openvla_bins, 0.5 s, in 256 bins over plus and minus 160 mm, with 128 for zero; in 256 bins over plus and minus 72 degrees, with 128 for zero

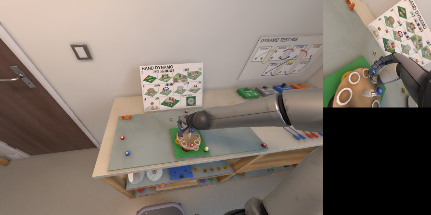R 107 110 565, 0 72 69, -30 -66 69, 14, tips 13 26 104, 20 52 105, 5 52 105, -8 35 49. Base. Camera 544, 0 -72 -69

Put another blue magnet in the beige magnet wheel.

127 131 129 128 128 128 0 128 128 128 128 128 128 128 128 128 128 128 128 128 128 128
